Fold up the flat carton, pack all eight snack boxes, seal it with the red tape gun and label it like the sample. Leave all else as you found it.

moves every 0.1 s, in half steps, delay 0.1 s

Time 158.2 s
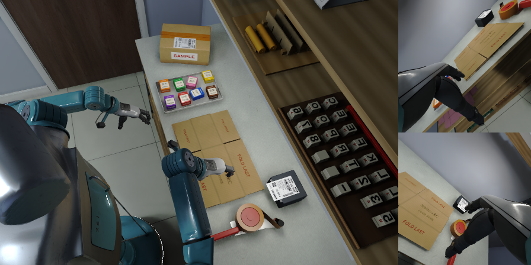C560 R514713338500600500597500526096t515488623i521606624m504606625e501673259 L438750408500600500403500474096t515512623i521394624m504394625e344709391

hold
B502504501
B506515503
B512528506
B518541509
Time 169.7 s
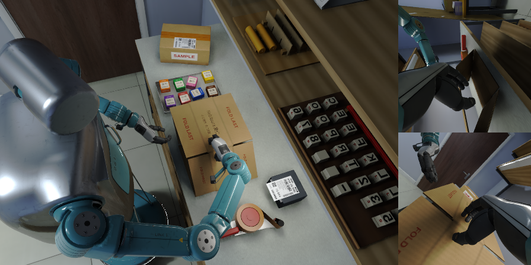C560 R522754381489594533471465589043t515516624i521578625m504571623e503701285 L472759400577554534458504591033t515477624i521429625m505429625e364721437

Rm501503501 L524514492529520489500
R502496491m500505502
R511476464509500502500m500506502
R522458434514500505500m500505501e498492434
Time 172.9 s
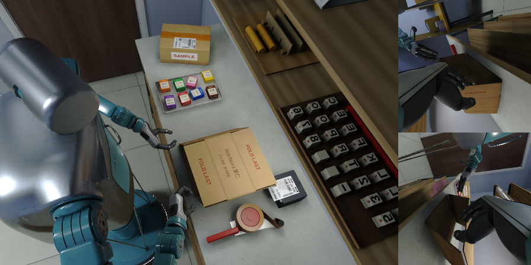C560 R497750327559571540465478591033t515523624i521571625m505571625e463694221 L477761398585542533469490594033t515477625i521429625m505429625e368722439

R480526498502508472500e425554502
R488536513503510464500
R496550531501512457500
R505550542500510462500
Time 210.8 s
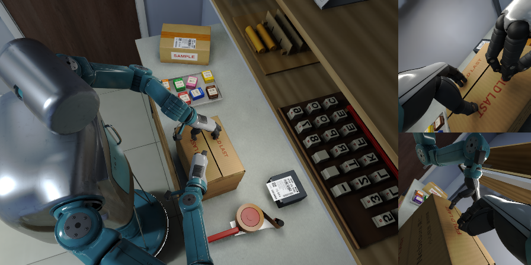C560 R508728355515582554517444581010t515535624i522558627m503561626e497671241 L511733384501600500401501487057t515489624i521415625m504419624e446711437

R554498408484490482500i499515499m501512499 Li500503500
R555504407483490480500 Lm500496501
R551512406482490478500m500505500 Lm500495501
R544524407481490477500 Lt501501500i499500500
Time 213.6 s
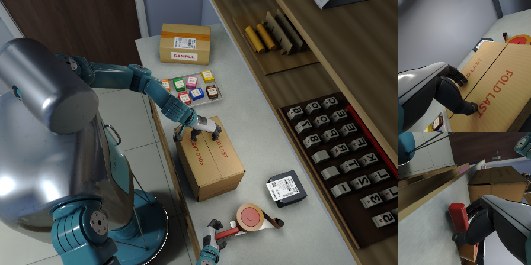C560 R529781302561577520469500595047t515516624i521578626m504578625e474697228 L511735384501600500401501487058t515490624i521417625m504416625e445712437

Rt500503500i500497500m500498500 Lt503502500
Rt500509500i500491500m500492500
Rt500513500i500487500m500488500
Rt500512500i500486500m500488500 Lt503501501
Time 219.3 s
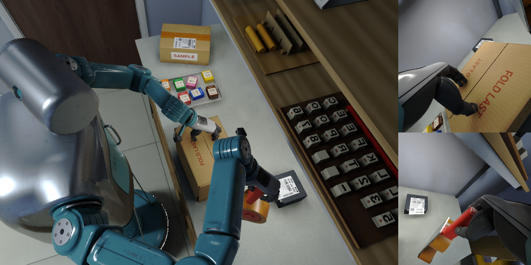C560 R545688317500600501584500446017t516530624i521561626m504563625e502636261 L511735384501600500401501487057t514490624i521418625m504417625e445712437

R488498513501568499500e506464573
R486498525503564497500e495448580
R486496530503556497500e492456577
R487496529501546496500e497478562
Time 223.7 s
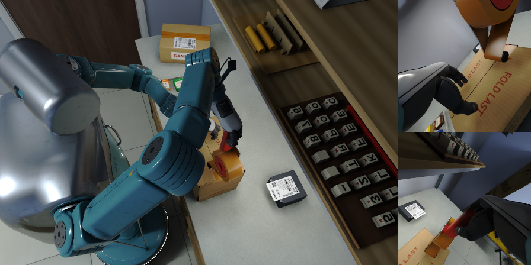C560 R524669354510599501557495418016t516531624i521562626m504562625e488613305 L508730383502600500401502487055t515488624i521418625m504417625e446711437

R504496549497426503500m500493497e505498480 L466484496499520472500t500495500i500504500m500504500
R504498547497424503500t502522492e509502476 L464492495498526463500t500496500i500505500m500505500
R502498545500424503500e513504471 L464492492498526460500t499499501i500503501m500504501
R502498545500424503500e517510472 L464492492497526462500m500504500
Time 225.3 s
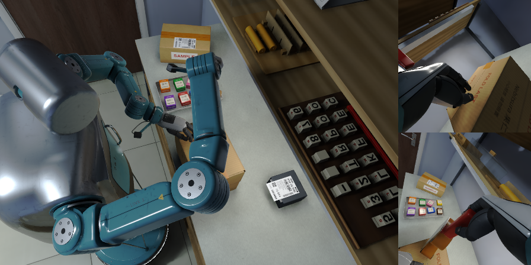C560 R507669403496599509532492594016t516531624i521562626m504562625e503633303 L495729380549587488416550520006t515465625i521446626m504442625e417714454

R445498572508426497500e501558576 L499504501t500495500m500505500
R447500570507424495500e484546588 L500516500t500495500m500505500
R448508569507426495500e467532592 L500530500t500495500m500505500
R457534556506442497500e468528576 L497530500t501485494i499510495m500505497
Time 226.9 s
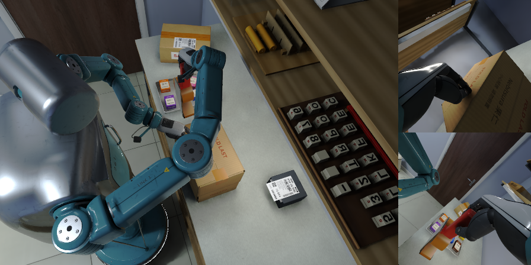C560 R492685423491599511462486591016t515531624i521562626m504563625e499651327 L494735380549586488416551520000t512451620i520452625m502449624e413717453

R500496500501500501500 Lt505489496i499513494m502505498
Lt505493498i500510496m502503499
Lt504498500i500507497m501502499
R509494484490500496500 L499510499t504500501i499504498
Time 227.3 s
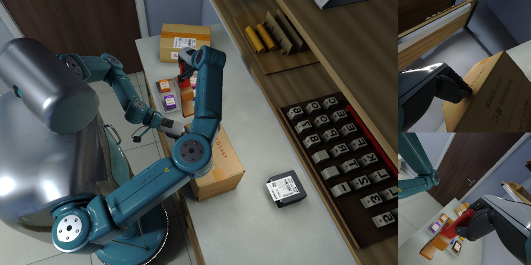C560 R492685423491599511462486591016t515531624i521562626m504563625e499651327 L494735380549586488416551520000t512452621i523454624m503448625e413717453

R523490456470500489500 L499514499m501502499
R533488438464500486500 L499516499
R535490435471500493500
R536494443483500498500 L501516499
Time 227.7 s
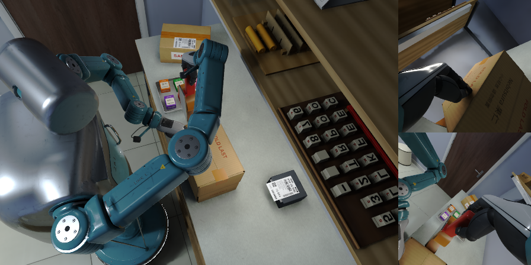C560 R498684411498600491462507592017t515529625i521560625m504561624e498646326 L494735380550586488417551520000t512451621i521453624m504447625e412717453

R532496456489500501500t502526490m500494498e509490481
R524498468492500500500t502526491e505490486
R515496478494500500500
R508496485t502528490i499481493m500492498
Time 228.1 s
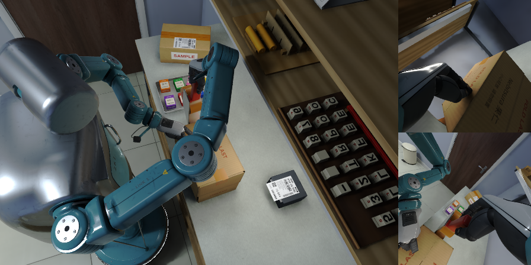C560 R502683405496599489461509592018t515529625i521561626m504563624e501645321 L494735380550586488417551520000t512451621i521453624m504447625e412717453

R505496491494500500500t502529488i499479491m500491497
Rt503530488
hold
Rt503530488i501478491
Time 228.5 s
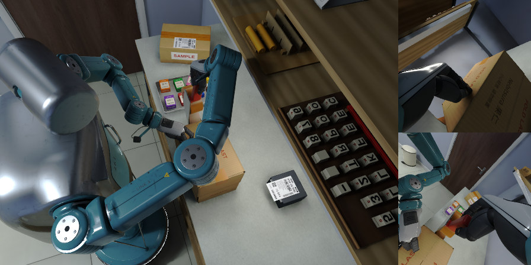C560 R503682404495599489461508592018t515530624i519562625m504563624e501645320 L494735380550586488417551520000t512451621i521453624m504447625e412717453

R508494480500500500500t503532487i501477491m501490497
R519484450510500507500
R531480425519500512500i496479492m500488496
R533484422523500513500t503531487i493481492m500486495e536524398
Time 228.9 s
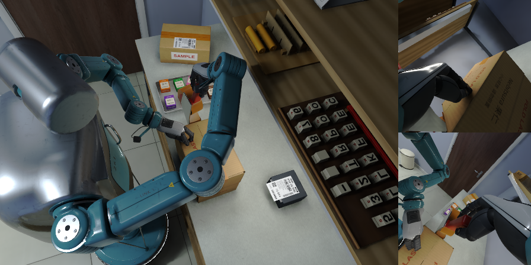C560 R505680397490599500461496592018t515530624i527560625m505566625e507648307 L494736380550586488417551520000t512451621i521453624m504447625e412717453

R528488434520500510500t504530488e524522414
R519486452513500506500
R514484467506500503500t505528489m501488496
R511488473501500501500
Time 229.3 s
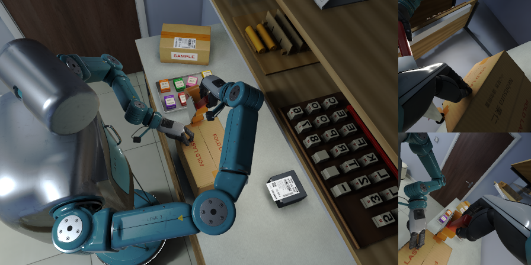C560 R510677386484598515463480591018t514530624i519561625m504563625e511653292 L494736379550586488417551520000t512451621i521453624m504447625e412717453

R513492468
R518498457t505527489i501481492m500491496
R523502448t504527490i501481493
R524502444t504526490i501482493m500492497e499502456
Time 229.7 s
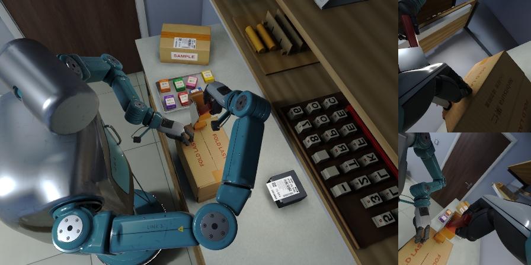C560 R513676378484597515463479590017t515529624i521561625m504562625e511654285 L494736379550586488417551520000t512451621i521453624m504447625e412717453

R524502441e498500455
R524502441e497502456
R524502441e497504459
R524502441e495504461
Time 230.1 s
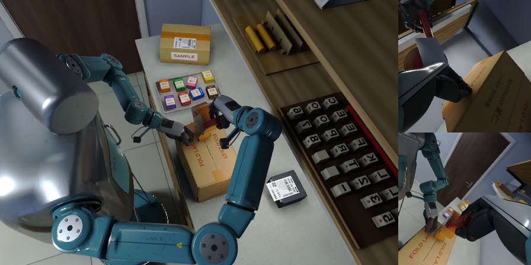C560 R518676365483597515463479590018t515529624i522561625m504563625e511655275 L494736379550586488417551520000t512451621i521453624m504447625e412717453

R526500439e494502462
R527500441e493502464
R526502442t504526491i498483494e493502466
R523502442e491504465
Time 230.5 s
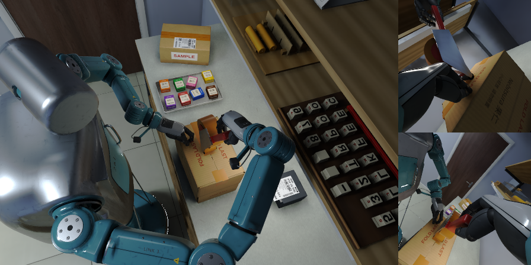C560 R523676353483597515463479591018t515529624i522561625m504563625e509656267 L494736379550586488417551520000t512451621i521453624m504447625e412717453

R524500441e491504468
R526500439t504525491e492502471
R527502441i498484494e492498473
R526502442m500493497
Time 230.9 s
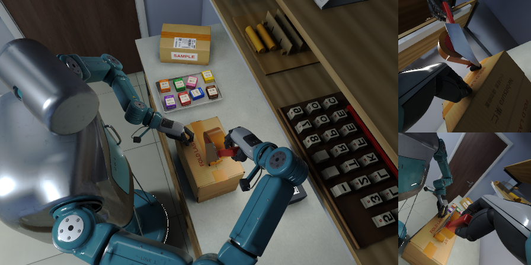C560 R528676340483597515463479590018t515529624i521561626m504562625e507657260 L494736379550586488417551520000t512451621i521453624m504447625e412717453

R524502441t503524492i499484494
R524502441
R513494474494500497500
R490480532491498498500
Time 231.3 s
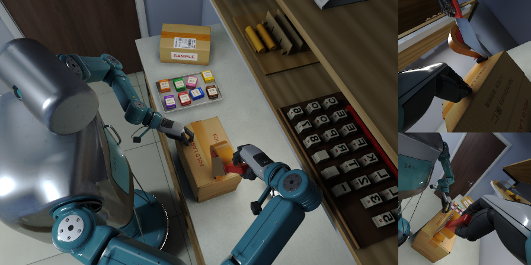C560 R532675329484598515463480591018t515529625i522561625m504562625e505657255 L494736379550586488417551520000t512451621i521453624m504447625e412717453

R471466579486498495500 L502498513503506511500t503506503i499500500m500499500
R462458604478500491500e518446578 L503468527508522527500t503525506i502480505m500481503e513478515
R476460565482502487500 L504450547514536532500t501545504i501457503m499462501e543384572
R502476486497504486500 L498450558511548526500t502543502i503454501m500459499
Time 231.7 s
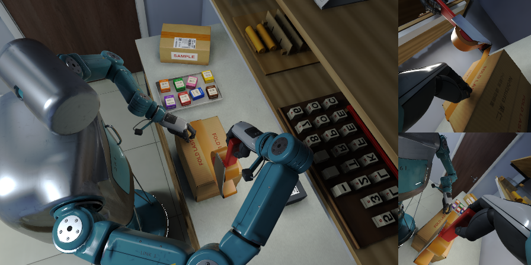C560 R526668345490599502462495592017t516531624i522562626m504563625e508648268 L494731384536592487414538534022t514471626i522438628m503431628e417709459

R524494427508504485500t503523492i498482493m500492497 L502464575509548519500t502534498i499468498
R531504412511504485500 L505480572503546511500t502518498i498483497m501486498
R529506424509502484500 L507494569503542506500i498488497
R530520443508502485500e478516447 L508498575502540504500i500491497e480456517
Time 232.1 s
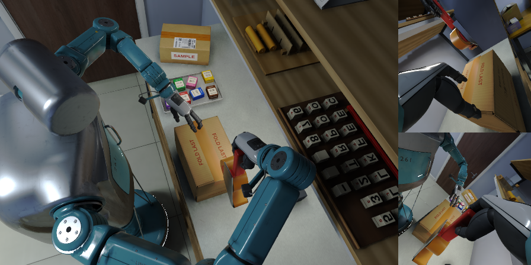C560 R532669330501600507463493593016t516531624i520562626m503562625e504651255 L494726398522596483427528563084t515504625i521409628m504402626e414683472

R535536459508504485500e481520456 L506498571500540503500i500493498e486486506
R538552464509504484500t502522493i500483494m501493497e484528461 L504504566499542501500i500495498e494502500
R543566471511504483500t501521493e486536465 L503522568494544497500i500495498e501506499
R544578481511504483500e486540471 L503542565485542492500i500495498e507534490
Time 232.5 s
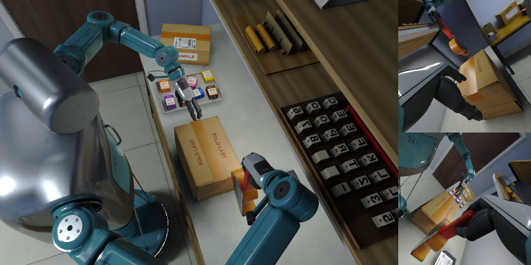C560 R541679322513598514465491593017t516530624i521562626m504562625e501657246 L495728413515596476448528581086t515505625i521406628m504401626e412682473

R546584485511504483500t501520493i499484494e488540475 L500566551474530487500i501495498
R548584486511504483500i499485494e488540481 L499584534467518483500i500495498
R546584485511504483500e489542485 L498590526467510483500i500496498
R545582484510504480500e489534485 L498584520468508484500i500496498
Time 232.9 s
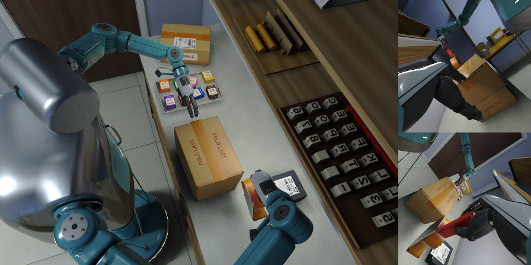C560 R551697320525595520466489594017t516530624i522561626m504562626e498666243 L495743421520586453466551579087t515505625i521406627m504401626e413695468

R542582484509504481500 L498574517474506487500i500496498
R542572487509504484500 L501552514481504491500i501496498e518554462
R535560488508502485500t502522492i498485494 L499528507491502495500i501496498
R524544492508502488500 Li501496498
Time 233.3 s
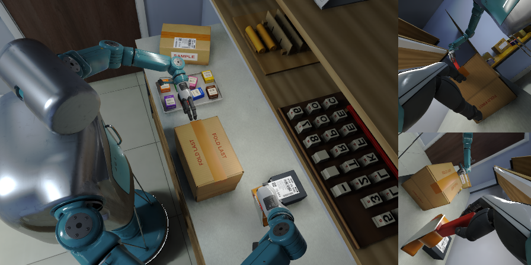C560 R561713317536590525467487594017t516530624i522561626m504562626e497673241 L495754423523576440472565571087t515505625i521406628m504401626e416707460

R510522495 L499502501i500495498
Li500495498
R500496500t502523492i499483494m500492496 Li500495498
Li500496498
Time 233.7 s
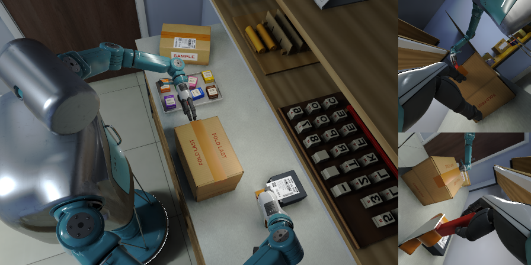C560 R562716316538588526467486594017t516530624i521561626m504562626e497674241 L495755423524577440472564571087t515505625i521406627m504401626e416707460

Li500496498
R501502501 Li500496498
R513514506 Li500496498
R524524509t501522493 Li500496498
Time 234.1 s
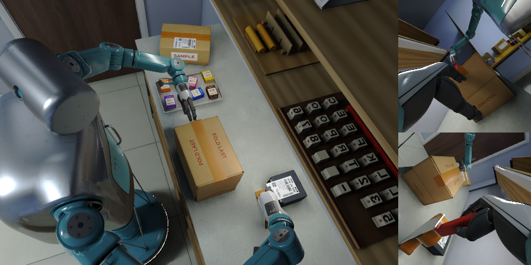C560 R563718317538588526467486594017t516530624i520561626m504562626e498675242 L495755423524577440472564572087t515505625i521406627m504401626e416707460

R527526509 Li500496498
R517522505 Li500496498
R493514496501500496500t501521493i500485494 Li501495498
R468510487 Li501495498
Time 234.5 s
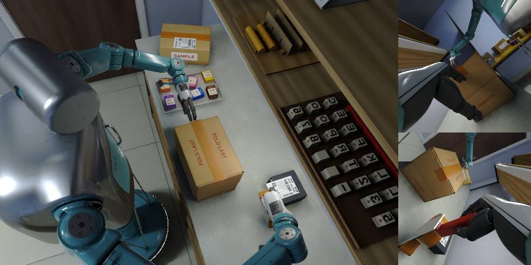C560 R567723318539588527467486593017t515530624i521561626m504562625e499678245 L495755423523577440472564572087t515505625i521406627m504401626e416707461

R447508478501498496500 Li501495498
R431510475503496494500 Li500496498
R418514471503494494500 Li500496498
R412522469503494494500e441486438 Li500496498
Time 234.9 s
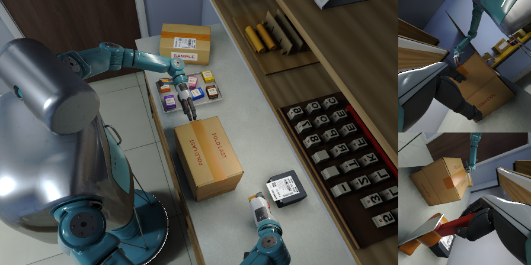C560 R553725313542586528465487593017t514530624i522561625m504563625e490678234 L495755423524577440472564571087t515505625i521406627m504401626e416707460

R409532466503494494500t503522492e441480443 Li500496498
R409542466501494493500e438484449 Li500496498
R414550467501494493500t505524492i499485495m501490496 Li500496498
R424558471501494493500t506525491i499483494 Li500496498
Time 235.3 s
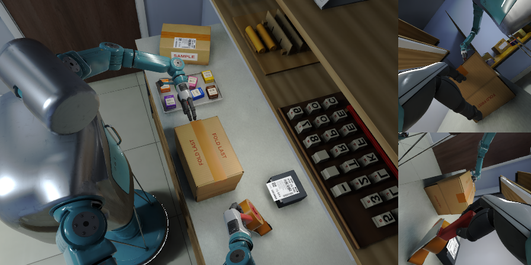C560 R535733306546583531460489591017t512530624i522561626m504564625e477674223 L495755423524577440472564571087t515505625i521406627m504401626e416707460

R442570477500494494500t507527490i498482493m500488495 Li500496498
R462580485498494493500t507526491 Li500496498
R483588489498494493500t509525491i498483493m500488495 Li500495498
R494594495498496493500t510524491i499484493
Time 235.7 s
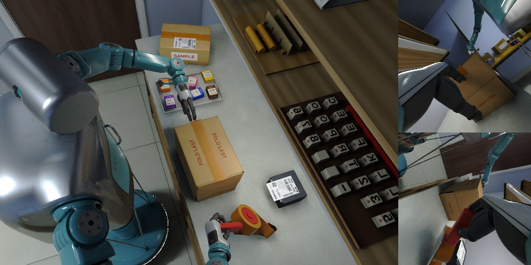C560 R526749302550581532456492589017t510530624i521560626m504564625e473676221 L495755423524577440472564572087t515505625i521406627m504401626e416707460

R497596497498496493500t511524492m501489496 Li501495498
R497594497495496493500t511524492i499485494 Li501496498
R497586497497496494500t511526491i499483494m500489496 Li501496498
R497578497497498494500i499483493 Li500496498
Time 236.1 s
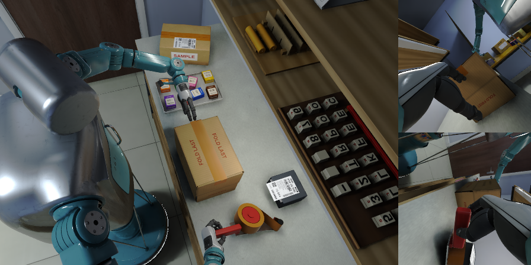C560 R526769301554578531453497588017t513530624i522561626m504563625e475687225 L495755423524577440472564572087t515505625i521406627m504401626e416707460

R497570497497500494500e488556516 Li500496498
R497556497498500496500t504517495i499488496m500494498e484550512 Li500496498
R497532497t499504499i500497499m500501500e489528506 Li500496498
Rt496500500i500501500m500503501e497508503 Li500496498
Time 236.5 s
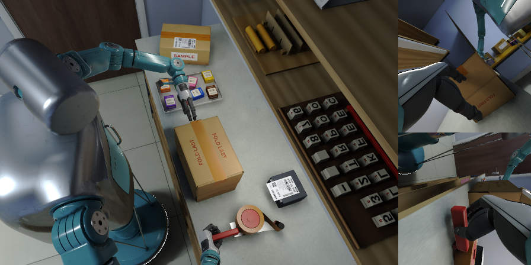C560 R525780301557576531453500588017t517529625i522562626m504560624e473697227 L495755423524577440472564572087t515505625i521406627m504401626e416707461

Rt496499500i500501500m500504501 Li500496498
Rt497499500i500501500m500504501 Li500495498
Rt499498499i500502499m500504500 Li500495498
Rt500494499i500509499m500507500 Li500495498
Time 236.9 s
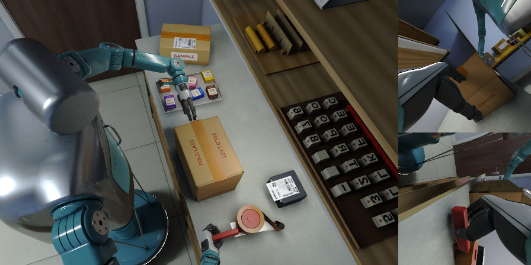C560 R525781301556577530453500588023t514527625i522564626m504565625e473697228 L495755423524577440472564572087t515505625i521406627m504401626e416707460

Rt500491499i500512499m500508500 Li500496498
Rt501494500i500508500 Li501496498
Li501496498
R497496497t501498500i499502500m500504500 Li501496498
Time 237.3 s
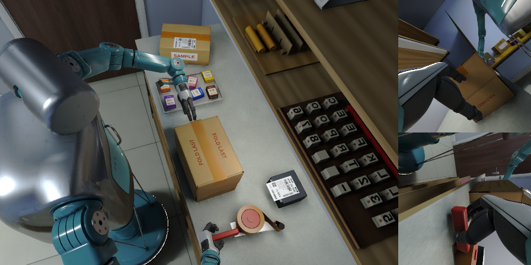C560 R525781301556577530453500588039t515520624i522574625m504573625e473697228 L495755423524577440472564572087t515505625i521406627m504401626e416707460

R488484492t500498500 Li500496498
R478464488500500503500t500497500i499503500m500504500 Li500496498
R472438483505498513500t500492500i500507500m500508500 L501504499i500496498
R474418481511496526500t500487500i500512500m500513500 L503510497i500496498
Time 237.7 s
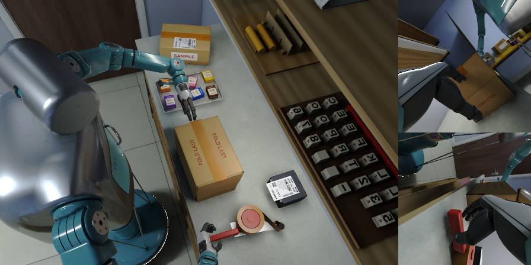C560 R521773299553578531452497588046t515516624i521578625m504578625e471690223 L495755423524577440472564571087t515505625i521406628m504401626e417707460

R487410491516494542500t500483500i500516500m500516500 L501512496i500495498
R506418505519492553500t500483500i500517500m500517500 L501512496i500495498
R527446533523492558500 L503512497500502500500i500495498
R542478558523494558500m500506500 L504512498i500496498
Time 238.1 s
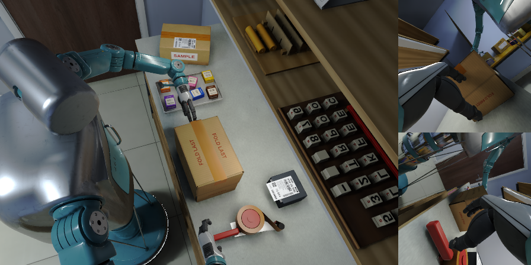C560 R520758300522587544454469583085t515497624i521597626m504597625e474687224 L495757422523577440473564572087t515505625i521406627m504401626e418708459

R554500577522494556500 L504512498i500496498
R559510584519492553500 L503512497i500496498
R552516580518492546500e567572637 L503512497i500496498
R540518572514496538500e551558634 L503512497i501496498
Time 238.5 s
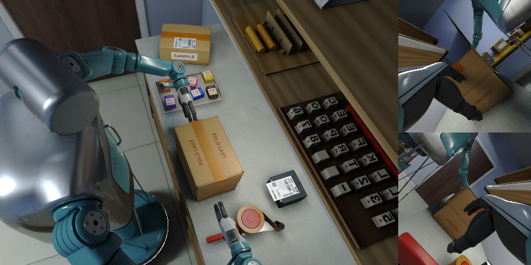C560 R530758317487581557467442574088t515495624i521599626m504598625e490704249 L496760422523577440473564572087t515505625i521406627m504401626e419710457

R517520559508498524500e526540597 L501512496500502500500i501496498
R499520545502500510500e508524553 L500510497i501496498
R494514524 Li500496498
L500502500i500495498
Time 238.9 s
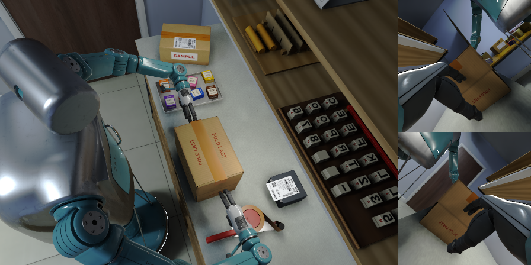C560 R531762327477577560473436572088t515495624i521599626m504598625e493710263 L496762421522577440473564572087t515505625i521406628m504401626e421710456

Li500495498
R501502499500500500500 Li500495498
Li500496498
R500500500 Li500496498
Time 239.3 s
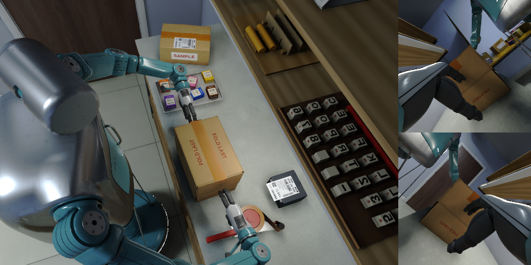C560 R531762327477577560473436572088t515495624i521599626m504598625e493710263 L496762421522577440473564572087t515505625i521406627m504401626e421710456

L501500499i500496498
R497500506 L503500494i500496498
R495500512 L505500488i500496498
R494500516 L506500484i500496498
R494500516 L505500483i501496498
